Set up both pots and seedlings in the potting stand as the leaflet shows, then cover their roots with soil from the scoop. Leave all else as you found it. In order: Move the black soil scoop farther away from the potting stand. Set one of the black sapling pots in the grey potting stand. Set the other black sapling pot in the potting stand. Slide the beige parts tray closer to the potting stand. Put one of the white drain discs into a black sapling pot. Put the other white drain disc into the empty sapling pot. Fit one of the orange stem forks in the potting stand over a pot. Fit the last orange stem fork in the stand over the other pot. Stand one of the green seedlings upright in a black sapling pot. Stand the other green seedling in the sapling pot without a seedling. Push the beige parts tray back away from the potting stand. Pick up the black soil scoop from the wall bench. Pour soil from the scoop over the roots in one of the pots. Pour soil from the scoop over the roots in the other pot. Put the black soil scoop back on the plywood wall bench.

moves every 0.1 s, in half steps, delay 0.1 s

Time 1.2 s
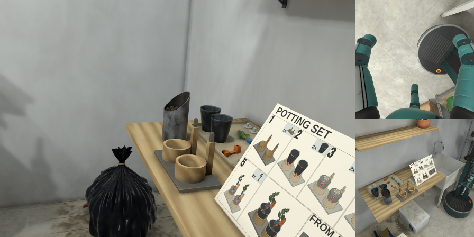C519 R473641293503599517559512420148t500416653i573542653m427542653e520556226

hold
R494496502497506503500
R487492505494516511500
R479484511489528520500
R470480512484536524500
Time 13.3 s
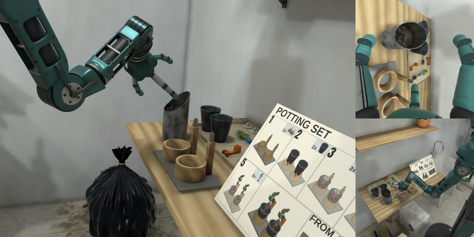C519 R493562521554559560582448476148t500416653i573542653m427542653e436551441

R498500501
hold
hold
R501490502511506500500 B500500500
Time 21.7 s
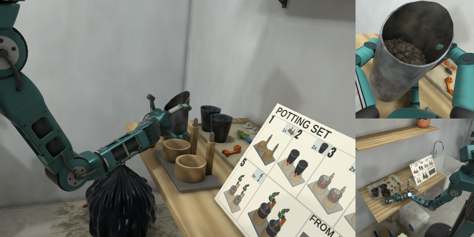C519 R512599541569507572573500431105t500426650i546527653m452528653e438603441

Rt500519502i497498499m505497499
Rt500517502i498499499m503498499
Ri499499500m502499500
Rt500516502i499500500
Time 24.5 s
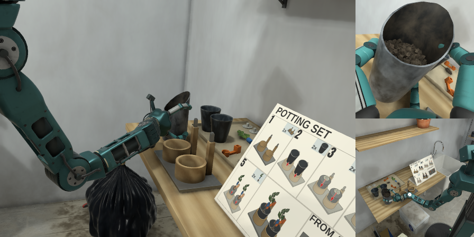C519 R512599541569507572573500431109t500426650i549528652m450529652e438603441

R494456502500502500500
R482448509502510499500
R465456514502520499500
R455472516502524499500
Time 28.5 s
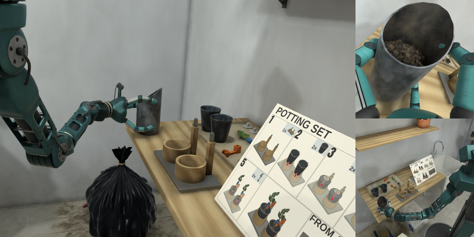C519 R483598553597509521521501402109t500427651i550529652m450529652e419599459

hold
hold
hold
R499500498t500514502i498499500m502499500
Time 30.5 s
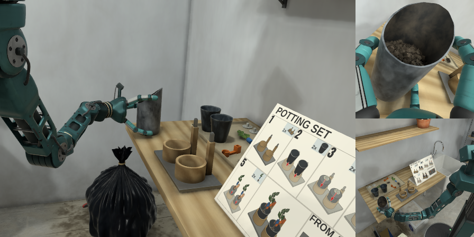C519 R483599553597509521521501402140t500422652i568539652m432539652e419599459

hold
R480486498500506500500t500499500i501501500m499500500
R457474496500512500500t500494500i505503500m495503500
R438468497500514500500
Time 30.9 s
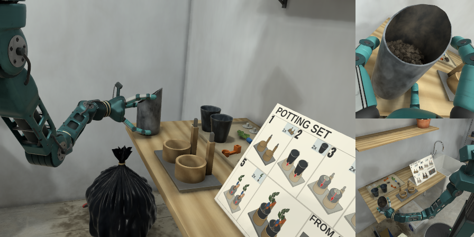C519 R480597553598509519519501402142t500421652i569540652m431540652e419599459

R429466501500516500500
R420466505500520500500
R415466509500522500500
R426472509500518500500
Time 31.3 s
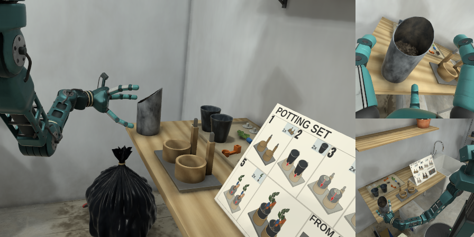C519 R464590553599509506506501400148t500416652i573542652m427542652e411595465

R444480506500514500500
R470490501
hold
hold
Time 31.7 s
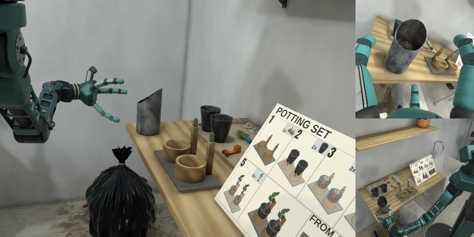C519 R454586554600509498498501400148t500416652i573542652m427542652e405589473

hold
hold
hold
R515478494502502504500t500507500i494497500m506497500
R531456487501502508500t500512500i489494500m511494500
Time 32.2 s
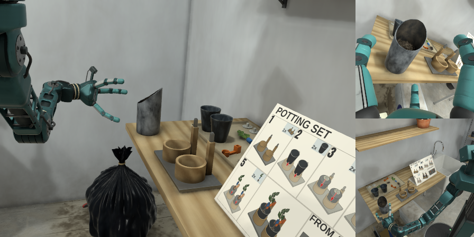C519 R454586554600509498498501400148t500416652i573542652m427542652e405589473

R546436481503502512500t500512500i489494500m511494500
R555426475504502516500t500509500i489494500m510494500
R560422473507502517500t500506500i489494500m511494500
R566428471507502517500t500504500i489494500m511494500
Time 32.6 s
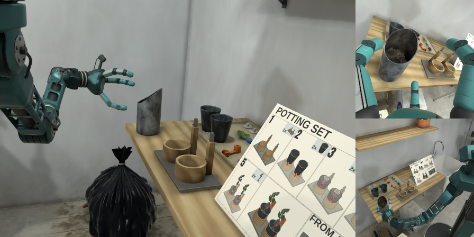C519 R463574550598518496496503400124t500429652i561535652m439535652e409589473

R576444465506504521500t500505500i489494500m510494500
R586460461507504523500t500507500i489494500m511494500
R592478460508504525500t500508500i489494500m511494500
R596492459508504525500t500509500i489494500m510494500
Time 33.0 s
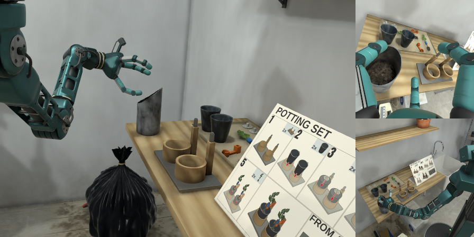C519 R479562543595532496493507401099t500436653i547527652m452528652e418586476

R593504458508504525500t500509500i490494500m510494500
R591516458508504525500t500509500i490494500m510494500
R586534461508502525500t500509500i490494500m510494500
R580548463507502523500t500512500i490494500m510494500
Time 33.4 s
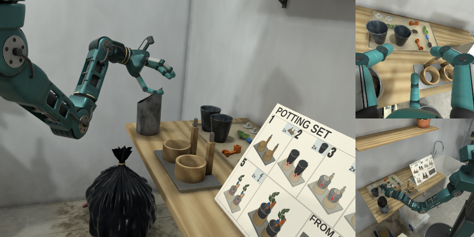C519 R499563534587550496488512401073t500448653i535520652m464521652e432584475

R573558466506502519500t500512500i496498500m504497500
R564560472507502517500t500512500i496498500m504497500
R549550478505502513500t500512500m503498500
R534536484504502509500t500503499i495497499m505497499
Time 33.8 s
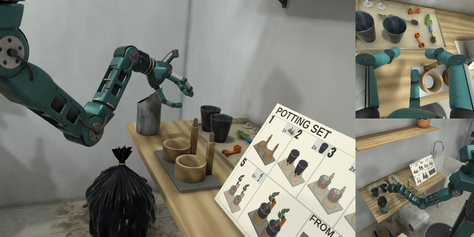C519 R514575526578563498485515402051t500462653i527516652m473516652e442586468

R517518493t500509497i485492495m515491495
R504506498501500502500t500504500i499500500m501500500
Rt500507499i495497498m505497498
Rt500500501i507504502m493504502
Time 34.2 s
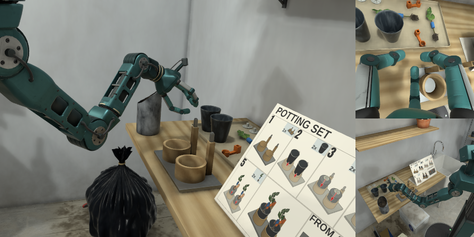C519 R519580524575566498483516403029t500472651i517510650m482510650e445587465

Rt500499501i505503502 B501500500
B510500499
B525500496
B539500493
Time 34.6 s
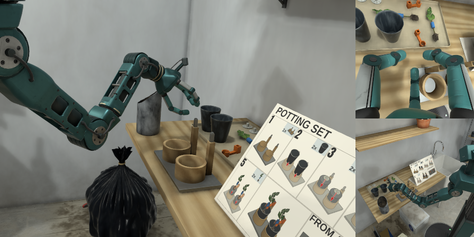C519 R520580525575566498483516403038t500472652i524514652m476514652e446587466

B547500492
B546500492
B536500493
B520500496
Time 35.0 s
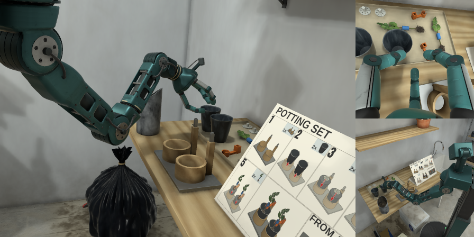C519 R536581536575566496481515403039t500472652i524514653m476514652e460587478

hold
hold
hold
hold
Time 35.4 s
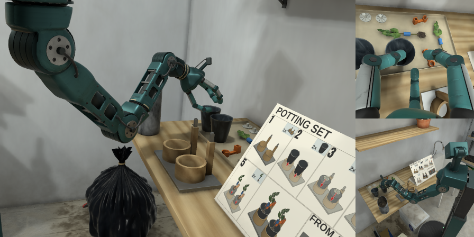C519 R540580538575566496481516403039t500472652i524514653m476514652e464587482

hold
hold
hold
R498500496
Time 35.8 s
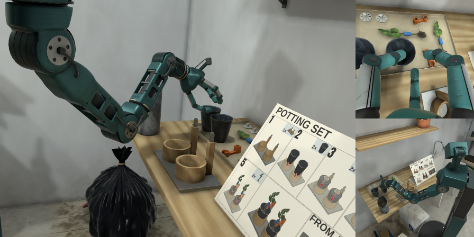C519 R540581538575566496481516403040t500472652i524514653m476514652e464587482

R507518497
R516538496
R516542498
R512536497502498499500
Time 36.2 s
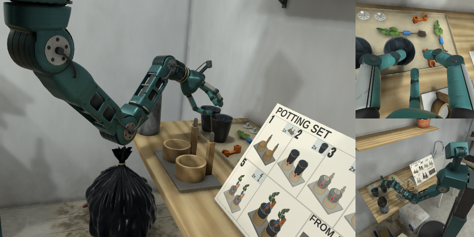C519 R541584538575566496481516403040t500472652i524514653m476514652e464588480

R512532497
R512532497
R513534499
R513534501
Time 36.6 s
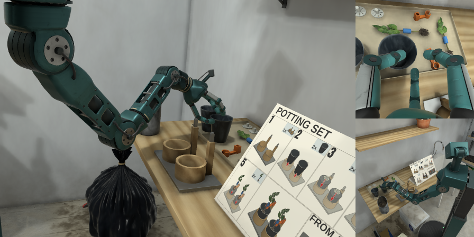C519 R544592537575566497481516403040t500472652i524514653m476514652e464591477

R513532501
R511526500
R506516498
hold
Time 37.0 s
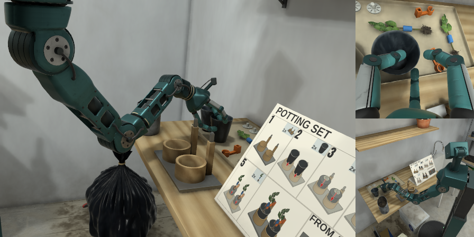C519 R547599537575566497481517403040t500472652i524514653m476514652e464592475

R500500500
hold
Rt500503500i497498500m501499501
Rt500505500i495497500m503498501
Rt500505500m504498500
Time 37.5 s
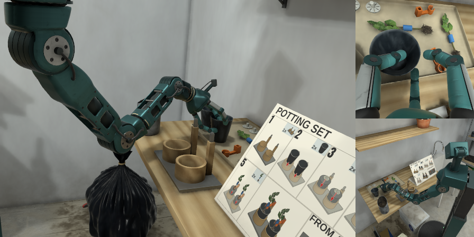C519 R547599537575566497482517403037t500473652i523513653m476514653e464592475

Rt500505500i495497500m505497500
Rt500505500i495497500m505497500
Rt500505500i495497500m505497500
Rt500505500i495497500m505497500
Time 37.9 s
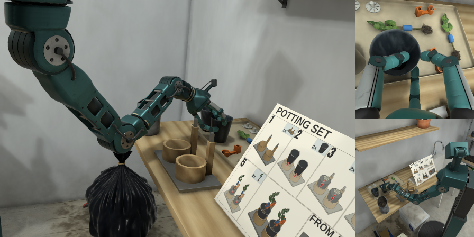C519 R547599537575566497482517403024t500480652i517510653m481511653e464592475

Rt500505500i495497500m505497500
Rt500505500i495497500m505497500
Rt500505500i495497500m505497500
Rt500505500i495497499m505497499
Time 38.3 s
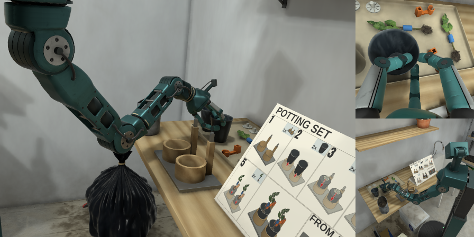C519 R547599537575566497482517403011t500486653i511507653m487507653e464592475

Rt500505500i495497499m505497499
Rt500501500i495497500m501499500
Rt500505497i494496496m506496496
Rt500510494i488493492m512493492
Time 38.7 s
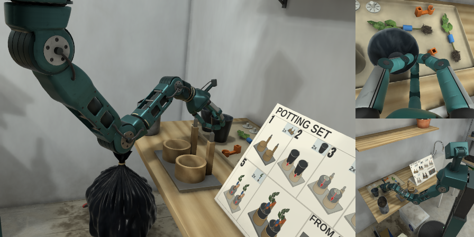C519 R547599537575566497482517403005t500488653i508504654m490506653e464592475

Rt500515491i485491488m516491489
Rt500514492i486492490m514492491
Ri487492491m512492493
Rt500513493m514492491
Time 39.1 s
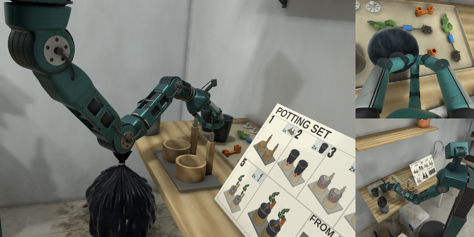C519 R547599537575566497482517403000t500489652i506503651m493504651e464592475

hold
hold
R500476500
R498450496499502498500
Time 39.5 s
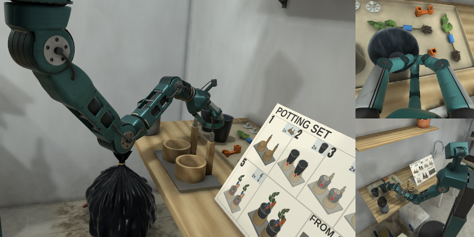C519 R547599537575566497481516403000t500489652i506503651m493504651e464592475

R497432488498506496500
R493428477498510494500i488492492
R486424456498516490500i487492491
R479424439498524486500
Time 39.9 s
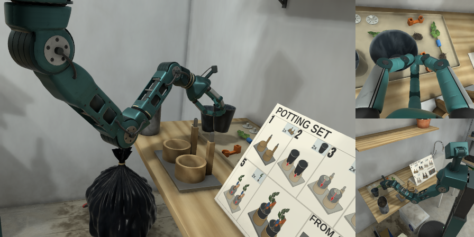C519 R546584533577563492477516404000t500489652i506503651m494504650e465589478

R474432426498528486500
R470440417500532489500
R464448413501534493500
R458456413502534495500
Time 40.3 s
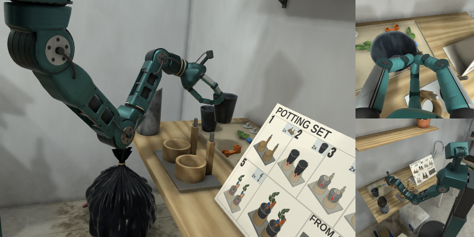C519 R540570516579556476459519411000t500489652i505503651m494504650e463590478

R447466413505532496500
R439472415506532500500
R432482418508530503500
R427494422509530507500
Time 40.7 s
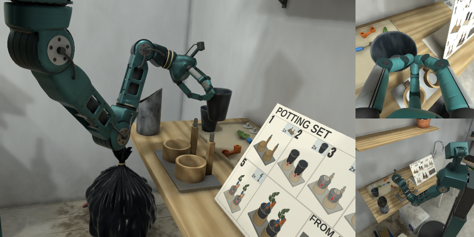C519 R528562498573556461441524423000t500489652i505503651m494504650e459592479

R431510420508530510500
R440522417507530512500
R455534410501532513500
R470542411497532514500
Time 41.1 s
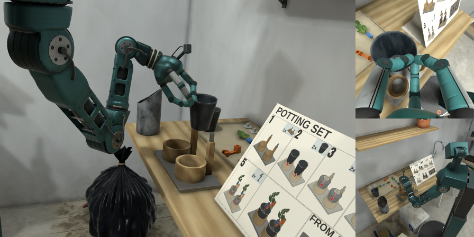C519 R514565480560564452425524439000t500489652i505503651m494504650e455594477

R481550428494526511500
R490556450495520509500
R496556474
R499548492
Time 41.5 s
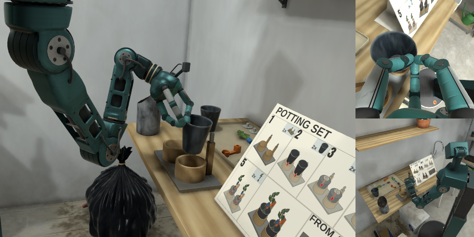C519 R510577466546566441414517452000t500489652i505503651m494504650e453600469

R499530498
hold
hold
hold
R498500501496500495500
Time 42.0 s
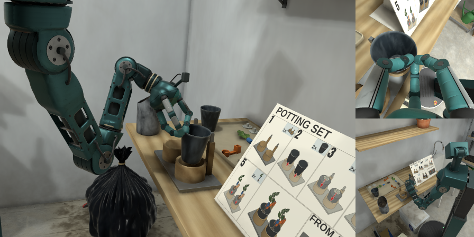C519 R509582465545566440414517452000t500489652i505503651m494504650e450604463

R496500502492500490500
R496498502488500487500
R496498502488500487500
R496500502490498487500
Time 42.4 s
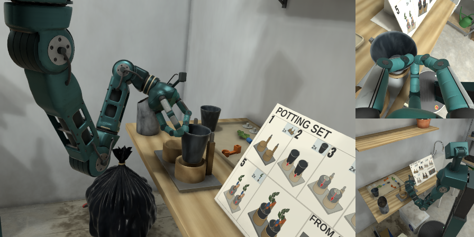C519 R509582465549560437415519452000t500489652i505503651m494504650e447605461

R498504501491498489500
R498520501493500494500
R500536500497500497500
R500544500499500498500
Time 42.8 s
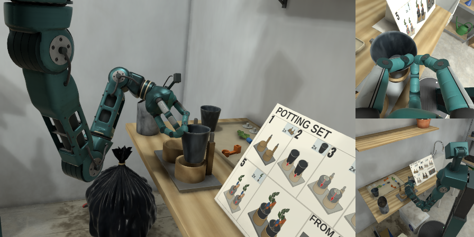C519 R509583465554552434416522450000t500489652i505503651m494504650e443607457

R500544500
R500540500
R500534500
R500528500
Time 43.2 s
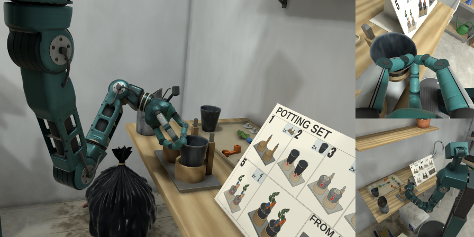C519 R509592465554551433417522450000t500489652i505503651m494504650e440609450

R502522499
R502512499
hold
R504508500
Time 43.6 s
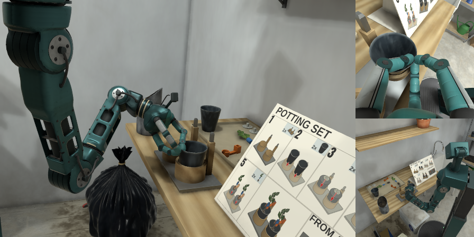C519 R508596465554551433417523450000t500489652i506503651m494503650e438610448

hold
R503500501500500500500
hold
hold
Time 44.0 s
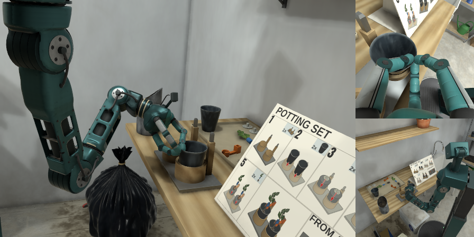C519 R508596465554551433417523450000t500489652i505503651m494504650e438610448

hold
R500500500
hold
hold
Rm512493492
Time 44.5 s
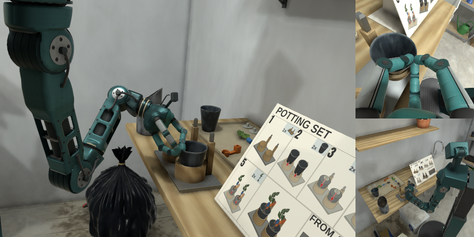C519 R508596465554551433417523450000t500489652i505503651m494504650e438610448

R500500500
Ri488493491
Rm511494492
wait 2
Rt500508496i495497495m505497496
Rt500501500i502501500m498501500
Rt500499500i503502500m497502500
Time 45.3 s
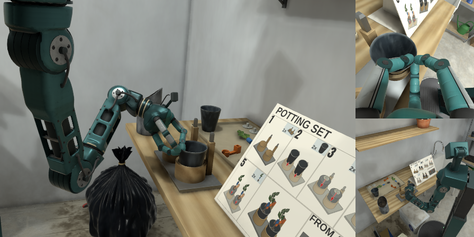C519 R508596465554551433417523450000t500489652i506503651m493504650e438610448

Rt500498500i504502501m496502501
Rt500498499
Rt500498499i503501500m497502500
Rt500493500i508505501m493504501
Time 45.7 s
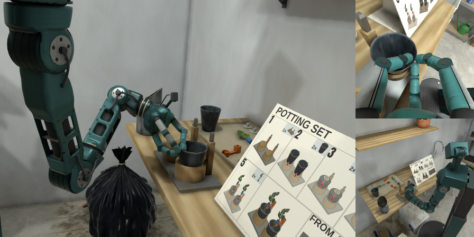C519 R508596465554551433417523450007t500486653i509505651m490506650e438610448

Rt500491500i510506501m491505501
Rm492505502
Ri505503501
hold
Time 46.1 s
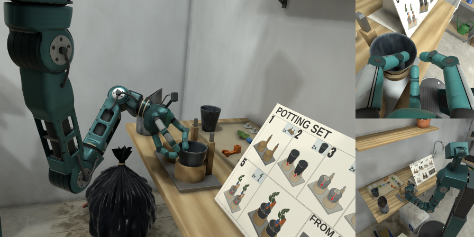C519 R508596465554551433417523450026t500478652i518511652m482510651e438610448

hold
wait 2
R497480508501500502500t500495500i504502500m496503500
R496464517506498504500
R498466531516496508500
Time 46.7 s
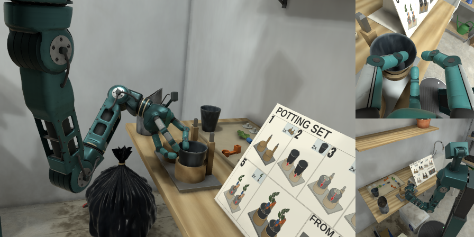C519 R508594466554551433417523450032t500476652i521512653m479512652e439610449

R499476546528492515500i502501500
R504482557536486520500
R508486566541482520500
R513478575542476518500
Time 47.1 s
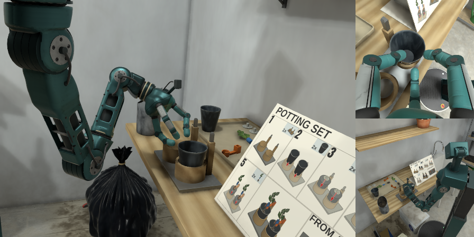C519 R508589476552568448418524449039t500472652i524514652m476514652e445606460

R520468580540472514500
R530460583534468510500
R537454584530466505500
R543454584526466500500
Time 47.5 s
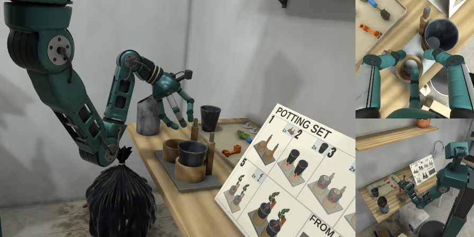C519 R512583494551584480426531441040t500472652i525514653m476514652e454599470

R547458584521466498500
R548468586516466496500
R546478591514464497500
R537496597508462499500
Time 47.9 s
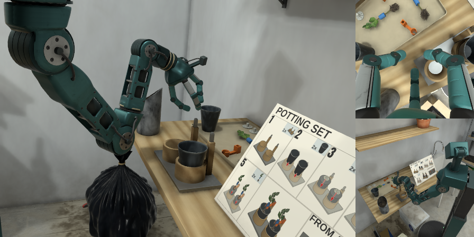C519 R522574513553585506442541429040t500472652i525514653m476514652e464592475

R528512601502462499500
R516528602500464500500
R505536602497464499500
R496538601497466497500
